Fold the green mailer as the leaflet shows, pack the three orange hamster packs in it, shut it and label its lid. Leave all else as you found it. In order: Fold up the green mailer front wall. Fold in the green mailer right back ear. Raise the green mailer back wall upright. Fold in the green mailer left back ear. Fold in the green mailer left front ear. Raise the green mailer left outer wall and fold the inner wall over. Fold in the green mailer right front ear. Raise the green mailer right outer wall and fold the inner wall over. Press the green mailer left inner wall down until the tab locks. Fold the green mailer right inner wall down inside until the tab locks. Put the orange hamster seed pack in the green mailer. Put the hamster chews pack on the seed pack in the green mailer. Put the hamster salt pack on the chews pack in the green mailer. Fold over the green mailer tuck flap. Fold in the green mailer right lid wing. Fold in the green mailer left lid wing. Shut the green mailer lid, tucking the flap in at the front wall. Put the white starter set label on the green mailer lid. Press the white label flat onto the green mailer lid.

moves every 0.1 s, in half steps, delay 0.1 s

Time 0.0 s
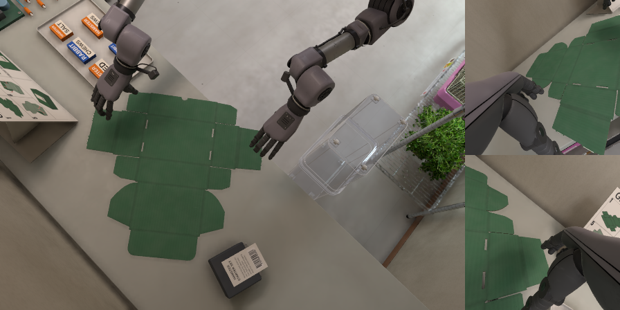C571 R444754369500600500431500428096t515488623i526605624m505606625r484606622l460602603e481676462 L556739344500600500569500572096t515512623i526395624m505394625r484394622l460398603e630680419

hold
B500504503
B501515509
B503530518
B504544526
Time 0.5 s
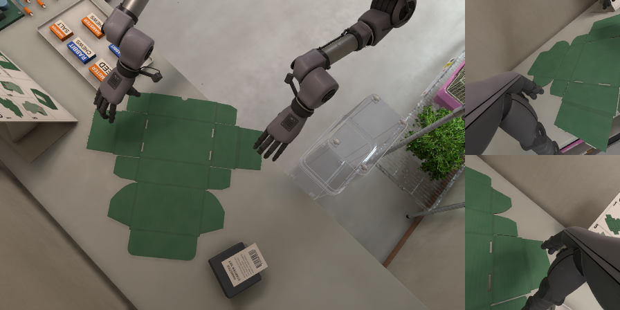C571 R448754365500600500432500426096t515488623i526605624m505606625r484606622l460602603e483676459 L561739341500600500568500573096t515512623i526395624m505394625r484394622l460398603e632680418

B504553532
B504558535
B504557535
B504552532
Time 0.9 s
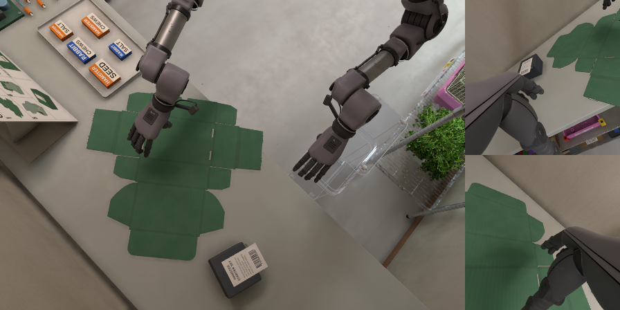C571 R477754338500600500440500420096t515488623i526605624m505606625r484606622l460602603e500676438 L592738326500600500560500580096t515512623i526395624m505394625r484394622l460398603e653680410

B503545527
B503533520
B502518511
hold
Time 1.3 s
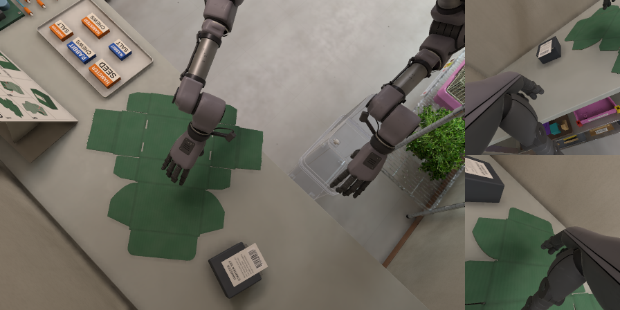C571 R501754320500600500446500416096t515488623i526605624m505606625r484606622l460602603e518676420 L616738316500600500554500584096t515512623i526395624m505394625r484394622l460398603e672680405

hold
hold
hold
hold
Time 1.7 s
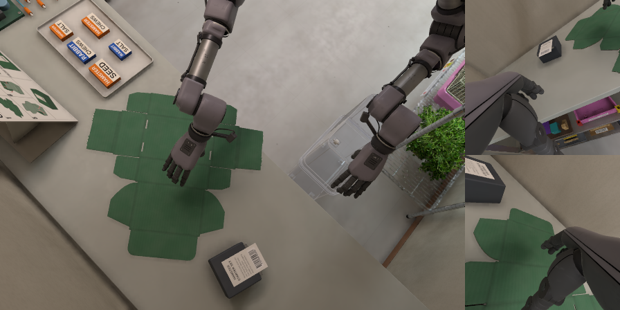C571 R500754321500600500446500416096t515488623i526605624m505606625r484606622l460602603e519676419 L615739317500600500554500584096t515512623i526395624m505394625r484394622l460398603e673680404

hold
hold
R497498498499500502500
R485494494496502505500
R471490489491504508500
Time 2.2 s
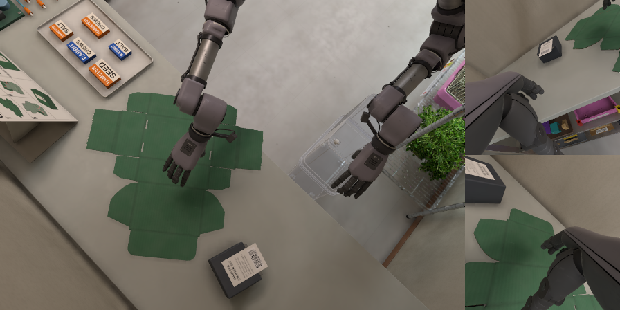C571 R500754320500600499446499416096t515488623i526605624m505606625r484606622l460602603e519676419 L615739317500600500554500584096t515512623i526395624m505394625r484394622l460398603e673680404

R457484481485506514500
R446474475480506520500
R437464468476504522500
R430456463471502526500
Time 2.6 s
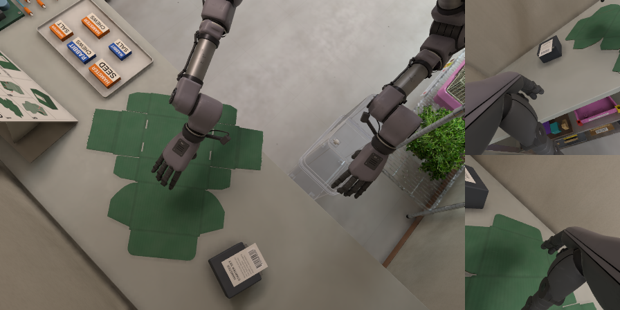C571 R491750316489599489443485419096t515488623i526605624m505606625r484606622l460602603e517675418 L615739317500600500554500584096t515512623i526395624m505394625r484394622l460398603e673680404

R427446461465500527500
R431436459464494525500
R435428457463488527500
R443422455463480527500
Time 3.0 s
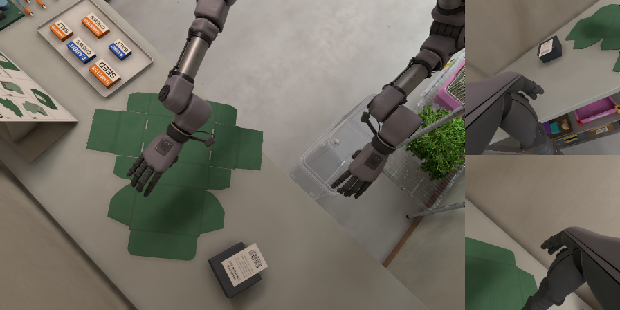C571 R475739307472590466450456426096t515488623i526605624m505606625r484606622l460602603e513674417 L615739317500600500554500584096t515512623i526395624m505394625r484394622l460398603e673680404

R458422459466472522500
R469428467472466517500
R480438473482460514500e473484493
R486450482490456513500e476480492
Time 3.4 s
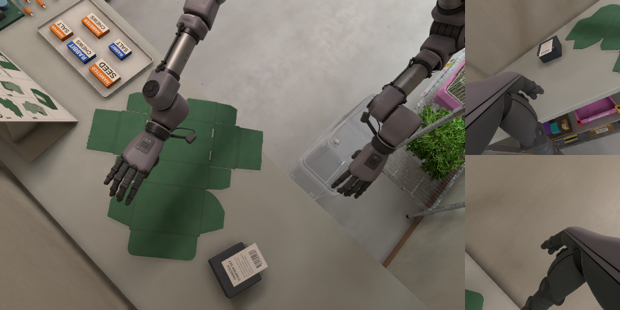C571 R465721297468573439473431432096t515488623i526605624m505606625r484606622l460602603e506670415 L615739317500600500554500584096t515512623i526395624m505394625r484394622l460398603e673680404

R495466494502454507500
R490482510515456504500
R485496524526460499500
R479508535535466496500
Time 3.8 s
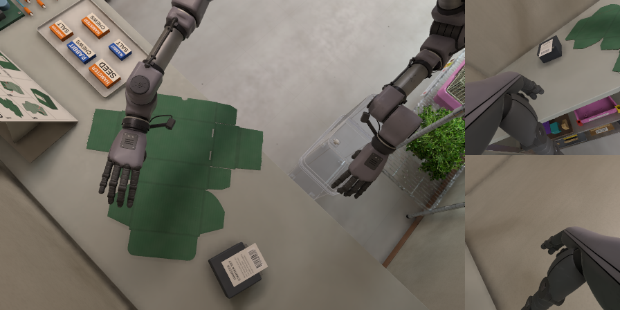C571 R463713295486572432502431428096t515488623i526605624m505606625r484606622l460602603e501666414 L615739317500600500554500584096t515512623i526395624m505394625r484394622l460398603e673680404

R469516549544476498500
R459516559551484498500
R452514569554494498500
R444510573554502498500
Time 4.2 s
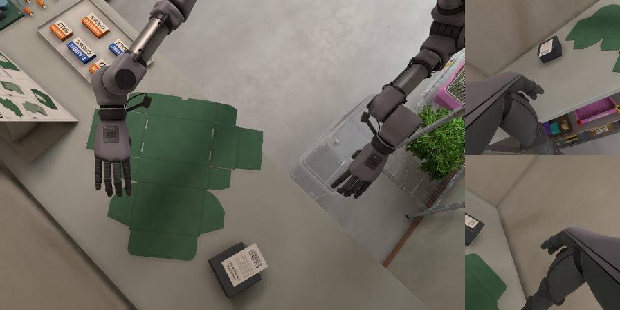C571 R458717306499590455516456412096t515488623i526605624m505606625r484606622l460602603e495661413 L615739317500600500554500584096t515512623i526395624m505394625r484394622l460398603e673680404

R441506573552510501500
R442498571548514503500
R447492568543518502500
R453488560536518505500
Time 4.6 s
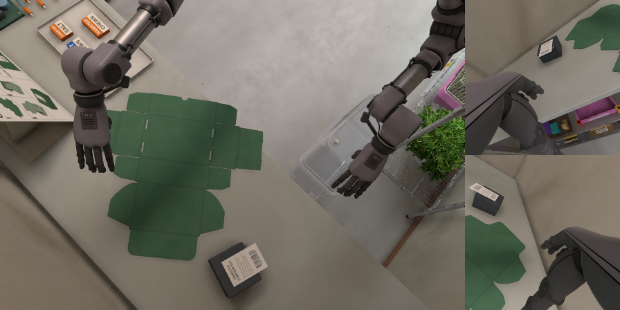C571 R445718324498600493511493401096t515488623i526605624m505606625r484606622l460602603e490658413 L615739317500600500554500584096t515512623i526395624m505394625r484394622l460398603e673680404

R459488552531518505500
R469490539522516504500
R476490529518512503500
R487494518512506501500
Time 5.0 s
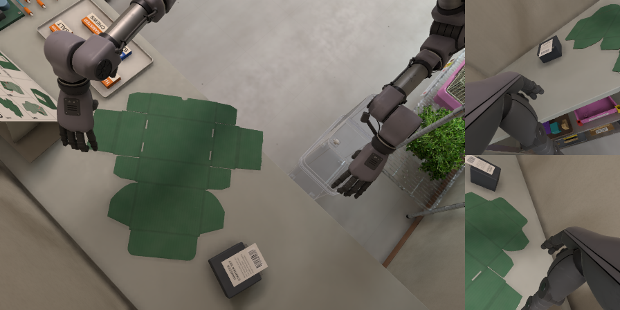C571 R436716336496599516497516401096t515488623i526605624m505606625r484606622l460602603e488656413 L615739317500600500554500584096t515512623i526395624m505394625r484394622l460398603e673680404

R495498506504502501500
hold
hold
hold
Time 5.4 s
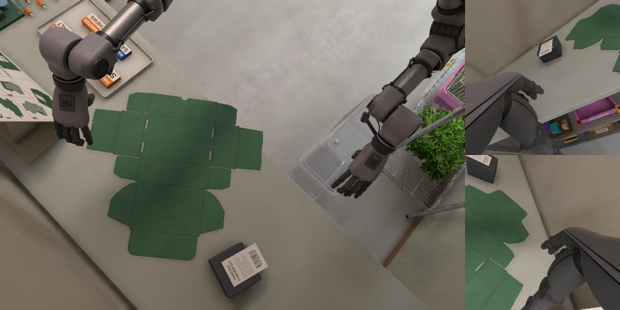C571 R434715339496598521494521402096t515488623i526605624m505606625r484606622l460602603e487655412 L615739317500600500554500584096t515512623i526395624m505394625r484394622l460398603e673680404

R500500500 Li500499500
Lt500506498i501493497m500496498r500499499
Lt500515493i502483491m500489494r499492496l499496498
Lt500520489i503477484m500482488r499487492l498491494
Lt500518487i502480483m500482486r498481487l496484487
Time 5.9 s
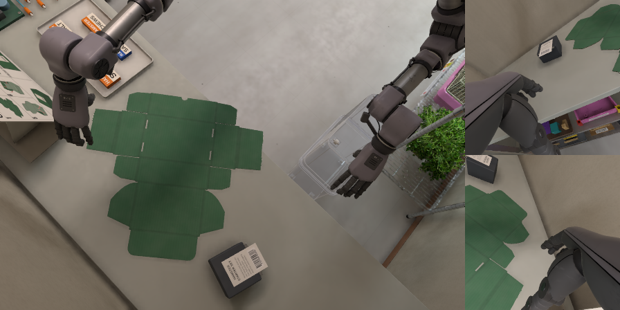C571 R434715339496598521494521402096t515488623i526605624m505606625r484606622l460602603e487655412 L615739317500600500554500584096t515522619i527385620m505386621r483389619l460396602e673680404

Lt500511491i501489488m500484486r498482485l496481481
Lt500506494i501494493m500491492
Lm500495496r499493494
Ll499497496
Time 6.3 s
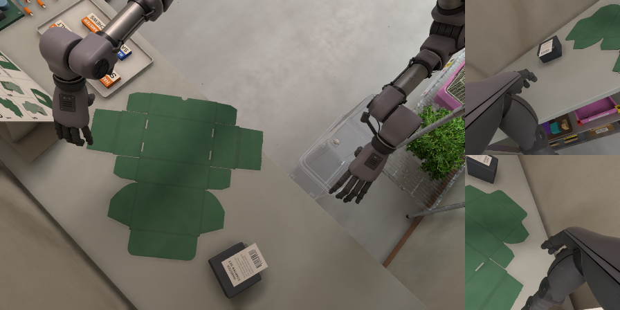C571 R434715339496598521494521402096t515488623i526605624m505606625r484606622l460602603e487655412 L615739317500600500554500584096t515537607i529368605m505368606r481369603l456378586e673680404

Rt500502501i500498501m500497500r500497500l500498501 L492496501500504500500t500498501i500503503m500503503r500503503l501504505
Rt500506501i499494501m500494500r501494500l501496502 L471486509501514496500t500494504i499507506m500507506r501508507l502507508
Rt500509501i499491501m500491500r501491500l501494503 L446474515499526492500t500492508i499510509m500510509r501511509l502510510
Rt500510501i499490500m500490500r501490500l501494503 L426464520498538489500t500489509i499511509m500510509r501511509l502510508
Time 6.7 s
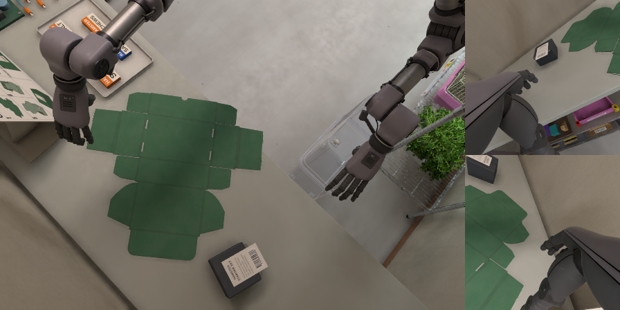C571 R434715338496598521494521402094t515492624i525600626m505602625r484601622l461599605e487655412 L611736318502600500560499580096t515534609i528373609m505372610r482373608l457383592e672681404

Rt500510500i499491500m500489500r501490500l501494503 L415458524500544487500t500488507i499511508m500511508r501511508l502510507
Rt500510500i499491500m500489500r501490500l502493503 L409454525500546487500t500488505i499511507m500511507r501511507l502509507
Rt500502500i500499500m500499500r501494500l501493502 L412456524501544488500t500492504i499511507m500511507r501511506l501504503
Rt500513500i499493500m500497500r500495500l502493501 L409454525502546487500t500496502i499510506m500510505r501505503l501504503
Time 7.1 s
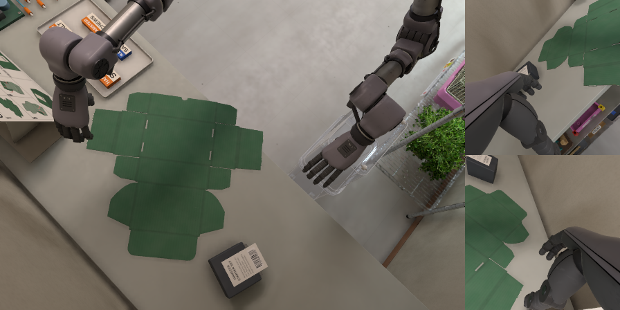C571 R434715339496598521494521402068t515505624i524588626m505588625r486588622l463591609e487655412 L593727323511599496582493556096t515520619i527386619m505386621r483387618l460395601e655691404

R500498500t500502500i500499500m500497500r500499500l500500501 L412456524501544486500t500499501i500504503m500505503r500504503
Rt500503500i500496500m500495500r500498500l500499500 L412456524500544487500t500498501i500504502m500503502r500503502
Rt500509500i500495500m500496500l500499500 L418460524500542487500t500496502
Rt500499500i500501500m500499500r500499500 L430466520501536488500t500495502
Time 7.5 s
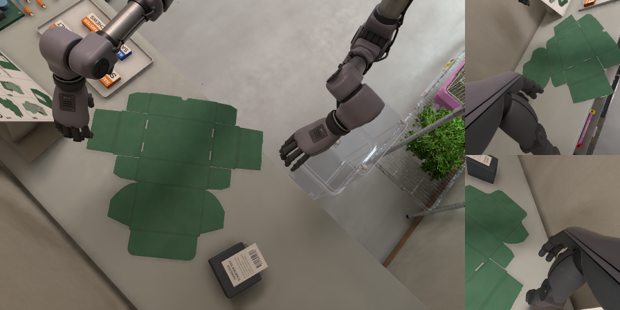C571 R434715339496598521494521402060t515510625i524585626m505585625r486585622l464587609e487655412 L575718328519598491595484526096t515516622i526394624m505393625r484393622l460398603e624698402

Rt500498500i500501500l500499500 L452476514502524491500t500495502i500502501m500502500
Ri500501500 L478488506501512496500t500499501i500499500m500501500
Lt500498501i500499500
Lt500501500
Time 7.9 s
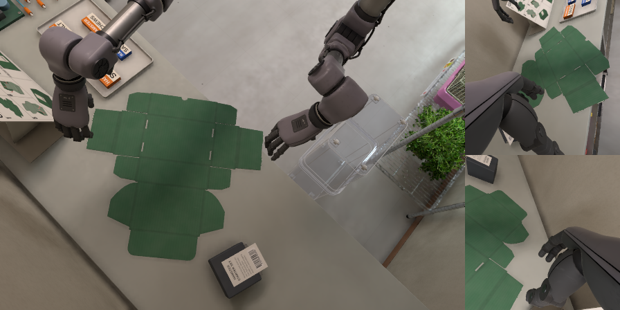C571 R434715339496598521494521402060t515510625i524585626m505585625r486585622l464585609e487655412 L566713331522597488597479511096t515511623i526395625m505395626r484394622l460398603e604697402

hold
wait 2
R500504500 L500504500
R500512500e498510499 L500512500e502514501
R500524500e498524499 L500524500e500526500
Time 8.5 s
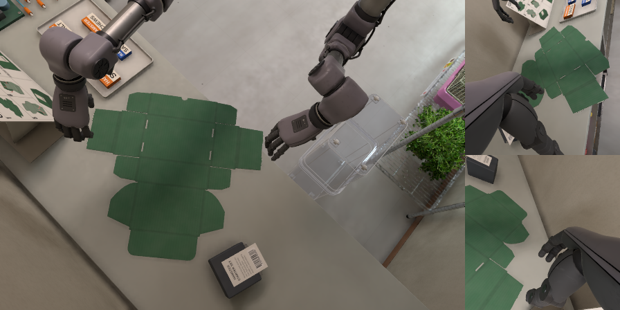C571 R434715339496598521494521402060t515510625i524584626m505585625r486585622l464585609e487655412 L566714330522597488597479511096t515512623i526394624m505395626r484394622l460398603e604697402

R500536500e500536500 L500534500e500538500
R500542500e500538500 L500542500e502542501
R500550500e498538499 L500550500e504542505
R500550500e498536499 L500550500e504542505
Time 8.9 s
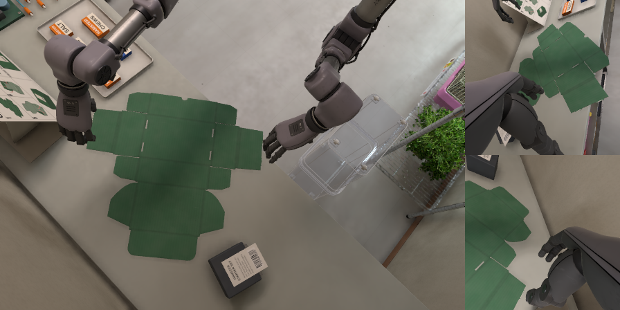C571 R434722339496598521494521402060t515510625i524584626m505585625r486585622l464585609e487662412 L566721330522597488597479511096t515512623i526394624m505395626r484394622l460398603e604704402

R500542500e498538499 L500542500e502540501
R498538499e500540500 L500538500e500540500
R500538500e500542500 L500538500e500540500
R500540500e500540500 L500540500e500540500
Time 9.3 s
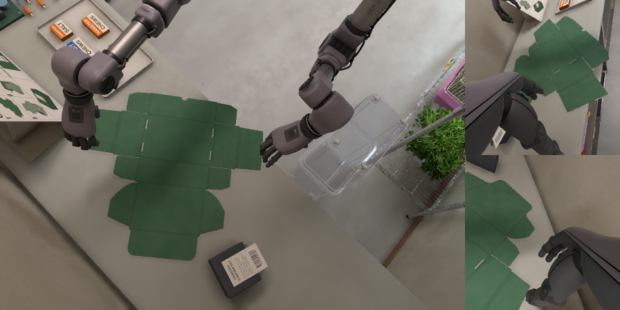C571 R434732338496598521494521402060t515510625i524584626m505585625r486585622l464585609e487670412 L566731330522597488597479511096t515512623i526394624m505395626r484394622l460398603e604713403

R500538500e500540500 L500538500e500540500
R500538500e500538500 L500538500e500540500
R500540500e500540500 L500540500e500540500
R500540500e500540500 L500542500e500540500
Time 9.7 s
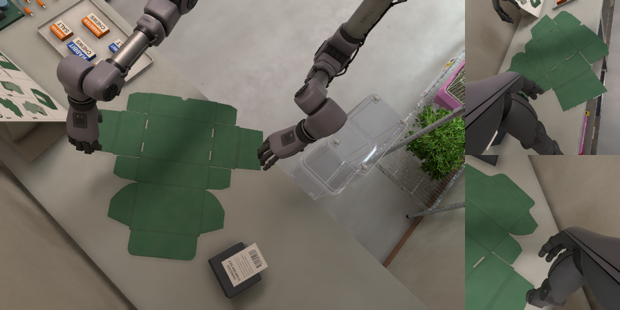C571 R434741339496598521494521402060t515510625i524584626m505585625r486585622l464585609e487679412 L566739330522597488597479511096t515512623i526394624m505395626r484394622l460398603e604721403

R500538500e500540500 L500538500e500540500
R500540500e500540500 L500540500e500540500
R500538500e500540500 L500538500e500540500
R500536500e500540500 L500536500e500540500
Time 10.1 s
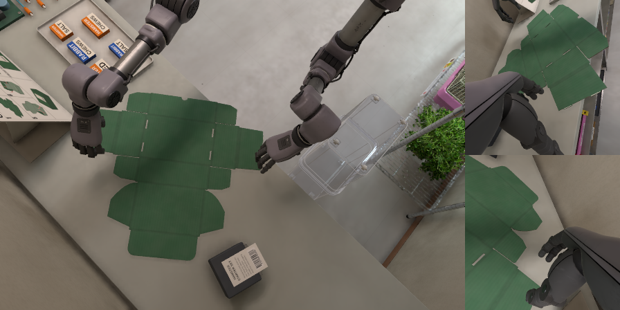C571 R434750339496598521494521402060t515510625i524584626m505585625r486585622l464585609e487687412 L566748330522597488597479511096t515512623i526394624m505395626r484394622l460398603e604730403

R500540500e500540500 L500538500e500540500
R500540500e500540500 L500538500e500540500
R500540500e500540500 L500540500e500540500
R500538500e500540500 L500540500e500540500
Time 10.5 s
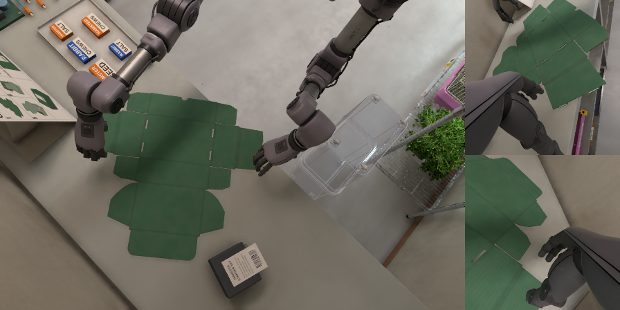C571 R434758339496598521494521402060t515510625i524584626m505585625r486585622l464585609e487696412 L566757331522597488597479511096t515512623i526394624m505395626r484394622l460398603e604739403

R500538500e500540500 L500540500e500540500
R500532500e500540500 L500532500e498538499
R500524500e502538501 L500522500e496536495
R500512500e500522500 L498510499e497520498
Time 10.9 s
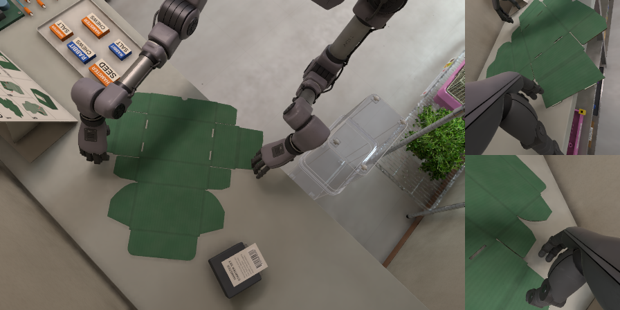C571 R434766339496598521494521402060t515510625i524584626m505585625r486585622l464585609e487705412 L566765331522597488597479511096t515512623i526394624m505395626r484394622l460398603e604747403

hold
hold
hold
hold
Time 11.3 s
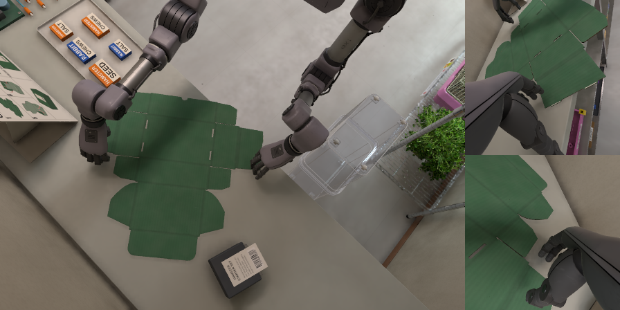C571 R434768339496598521494521402060t515510625i524584626m505585625r486585622l464585609e487708412 L566766330522597488597479511096t515512623i526394624m505395626r484394622l460398603e604750402

R500502500 L502502501
R503512502 L502510507
R505524504 L503518512499500502500
R505528506 L502522511
R505522506 L502520504
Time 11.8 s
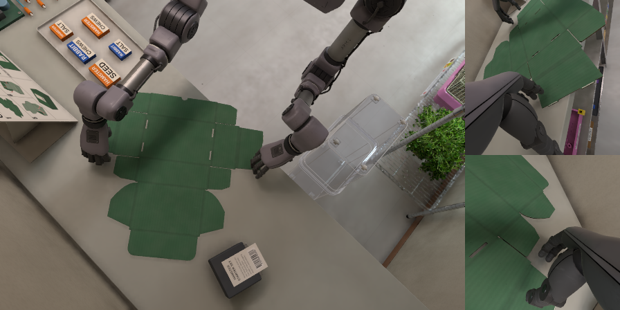C571 R434770339496598521494521402060t515510625i524584626m505585625r486585622l464585609e488708413 L566768332522597488597480511096t515512623i526394624m505395626r484394622l460398603e605750404

R511512508 L500516497
R521508515502500501500 L503510500
R531508518503496500500 L518506503500498500500
R537508517503490500500 L530504503501494498500
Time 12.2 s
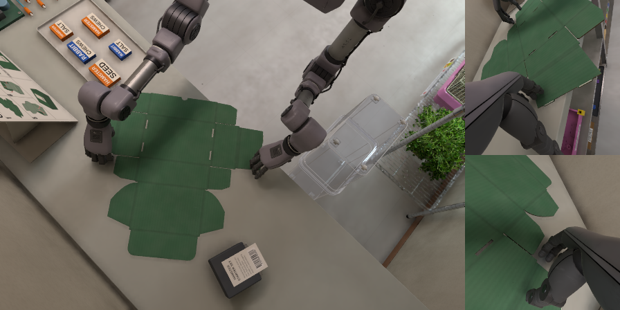C571 R436772340495598520494520402059t515510625i524584626m505585625r486585622l464585609e490714415 L566771332521597488597480511096t515512623i526394624m505394626r484394622l460398603e606750406

R540508517503486500500 L537504500501494498500m500501500
R538508519503486500500 L537504497501494498500
R537508527503486500500 L535504496501494498500m500501500
R535508536503486500500i500501500 L534504491
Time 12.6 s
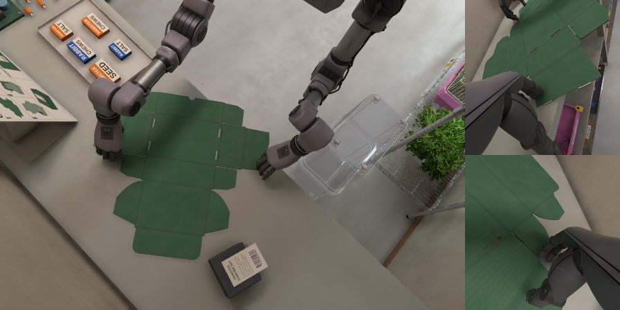C571 R443772343493598520502520402059t515510625i524584626m505585625r486585622l464585609e495721419 L573771332521597489597480515096t515512623i526394624m505394625r484394622l460398603e615751405

R534508548504486498500 L530504480
R536508559504486498500 L528504469i500501500
R536508569504488498500 L521504461501504498500
R538508576503490500500 L515504459500506497500
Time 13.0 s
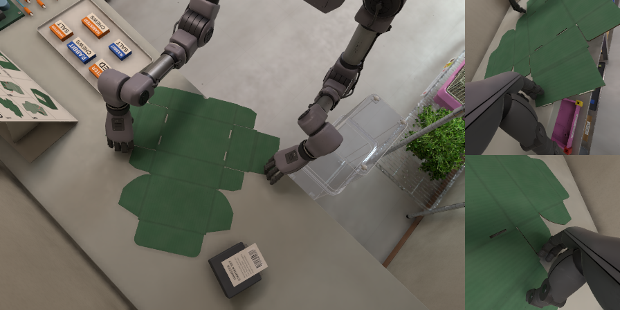C571 R450772352491598519511520403060t515510625i524585626m505585625r486585622l464585609e500731426 L578771327521597489597480516096t515512623i526395625m505394625r484394622l460398603e625750400

R538508573503490500500 L512504464500504497500i500499500
R538508573504488498500 L510504470500502497500m500501501
R542508574504488498500i500500499 L509504474500502497500
R544506575504488498500 L508504476
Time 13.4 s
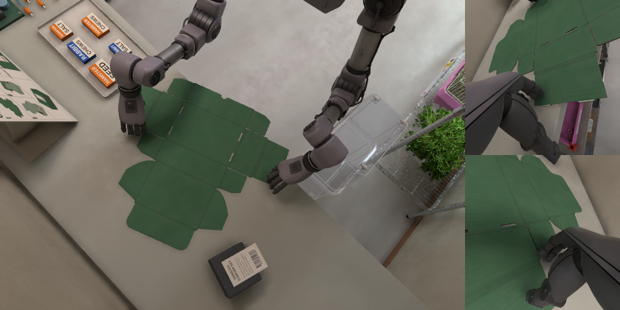C571 R457772367490598518518519404060t515510625i524585625m505585625r486585622l464585609e507740438 L581771319521597488597480513096t515512623i526395625m505394625r484394622l460398603e629748391

R543506569504488498500i500499500 L507504480501502498500
R539506561504488501500 L504504485
R534506555504490501500i500498501 L501504488500502497500
R530506547503492500500 L500504493
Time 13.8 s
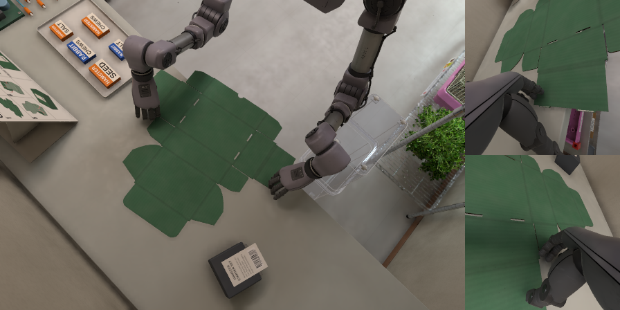C571 R466773380489598517526520406060t515510625i524586625m505585625r486585622l464585609e514747449 L581771315521597489597480511096t515512623i526395625m505394625r484394622l460398603e630746387

R521506535504494498500 L499504494
R515506526i500497500
Ri500496500
R504506508503498500500
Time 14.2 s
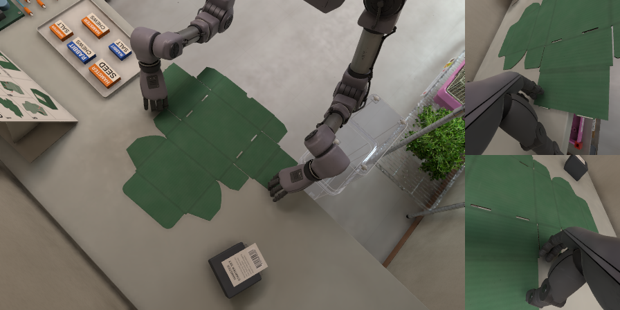C571 R471772387488598517530520407061t515510625i524586625m505585625r486585622l464585609e518749454 L581771314521597488598480510096t515512623i526395625m505394625r484394622l460398603e629746386

hold
R501506506
R499502504i500496501m500498500r500498500l500498500 L502500501t500499500i500502500m500502500r500502500
R497482500t500504499i499494500m500495500r500495500l501495500 L500480497t500496501i500505501m500505500r500505500l501502501
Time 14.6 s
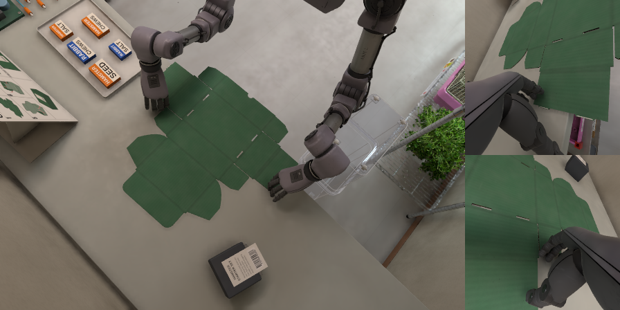C571 R471773388489598517531520407060t515510625i524585625m505585625r486585622l464585609e518749455 L581771313521597488597480510096t515512623i526395625m505394625r484394622l460398603e629746386

R494462495m500495500l501495500 L495458496500500500500i500504501
R493464480500500500500t500504500i500495500m500495500r500495500l501495500 L490456500502498507500t500496501m500499500r500504500
R497480468498498496500t500504500i500495500m500495500r500495500l501495500 L488468509505494516500t500492502i500503501m500499500l500502501
R512494457495498486500t500504500i500495500m500495500r500495500l501495500 L485480521510488530500t500498501i500501500m500501500r500501500l499497499
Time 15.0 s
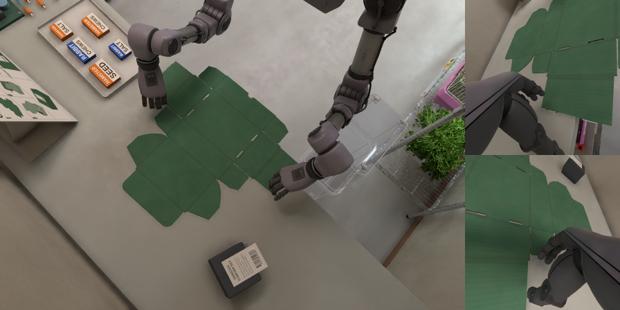C571 R470766385489598517531520407049t515514624i523577625m505579625r486579622l465578609e516748451 L579764313518598489598483511094t515507624i525399626m505397626r484399622l461400604e629745383

R525498443492498481500t500504500i500495500m500495500r500495500l501495500 L475484534513484542500t500497501m500501500l500499500
R538500431488498476500t500504500i500495500m500495500r500495500l501495500 L469488542515482554500t500494501i500502500m500502500l500502501
R546500427486498472500t500504500i500495500m500495500r500495500l501495500 L467492548517480560500t500488501i500505501m500503500
R552502429485496469500t500504500i500495500m500495500r500495500l501495500 L467496551519478562500t500488501i500506501
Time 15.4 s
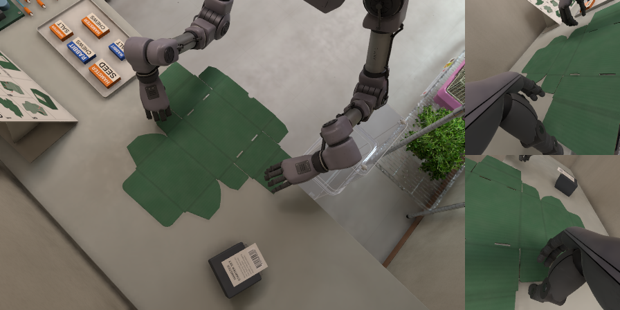C571 R477766372504599510535508407037t515519624i523571625m505572625r487572622l467572609e514745444 L572760321486599499596514523085t515501626i525402626m505399625r484400622l461401605e645743386

R554502431485496469500t500504500i500495500m500495500r500495500l501495500 L465498551519478562500t500508498i500497499m500501500
R555500429484498468500t500504500i500495500m500495500r500495500l501495500 L463502553520478564500
R556500432485498469500t500504500i500495500m500495500r500495500l501495500 L463504553521478563500
R560502430484498468500t500504500i500495500m500495500r500495500l501495500 L464506555521478563500
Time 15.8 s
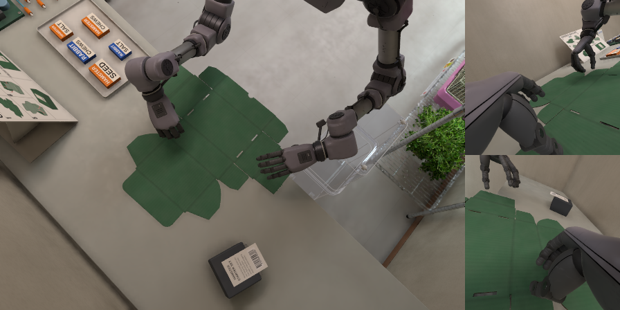C571 R490766356527596501537490408026t515524624i522565625m505566625r488566622l468565609e514742438 L563759333443582507576550541088t515504625i525401625m505400625r484400622l461402605e661740398

R556502435484498471500t500504500i500495500m500495500r500495500l501495500 L466508552519480559500
R550502443486498475500t500505500i500495500m500495500r500495500l501495500 L471508546516482552500
R539502457490498480500t500505500i499495500m500495500r500495500l501495500 L478506533513484540500
R521502475494500488500t500505500i499495500m500495500r500494500l501495500 L487502518506492522500
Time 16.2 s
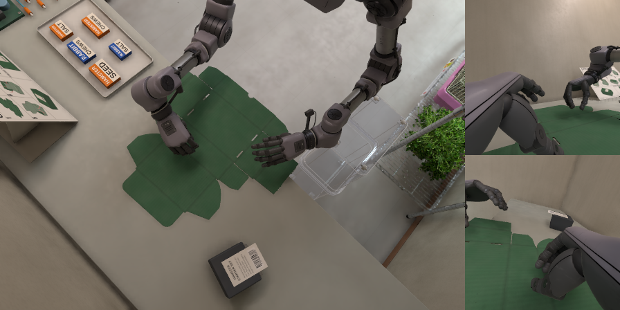C571 R502766342546588493536474410015t515529624i521558626m505559626r488560622l469559609e515739432 L555760343414552504544568558091t515506624i525400625m505400625r484400622l461402605e661742413

R506500492t500505500i499494500m500494500r500494500l501495500 L495500506
Rt499505500i499494500m500494500r501494500l501496500
Rt499505500m500495500
Rt500505500 L500500500502500501500
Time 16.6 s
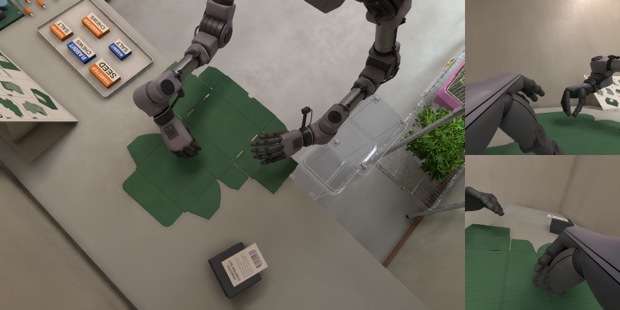C571 R504766340549587491535471411002t515535624i521552626m505552626r489553622l471553609e515738431 L554760345411546503539570560091t515506624i525400625m505400625r484400622l461402605e660742416

Rt500505500l500499500
Rt500505500
R499500502t500504499i500498499m500499499
Rt501512496i499494497m500497498
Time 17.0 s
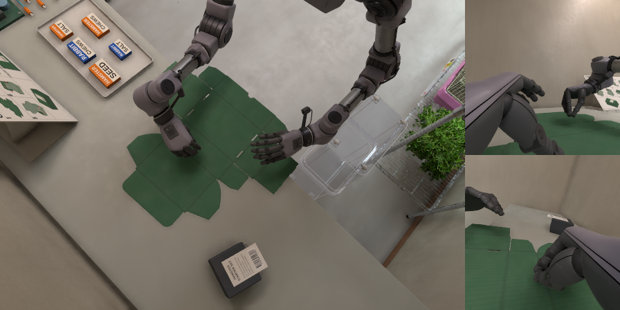C571 R504766340549587491535471411000t515540625i521551626m505550626r489551622l471552609e515738431 L554760345411546503538570561091t515506624i525400625m505400625r484400622l461402605e660742416

Rt501505498i500497498m500499499
Ri500498499
Rt501503499i500497499
B496501498
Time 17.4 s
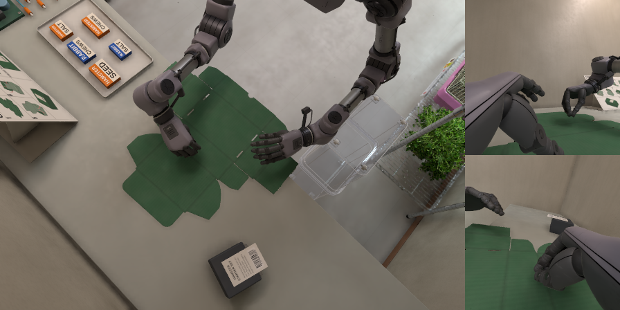C571 R504766340549587491535471411000t515541624i521552625m505550625r489551622l471552609e515738431 L554760345411546504538570561091t515506624i525400625m505400625r484400622l461402605e660742416

B485504492
B470508485
B457512478
B450515475
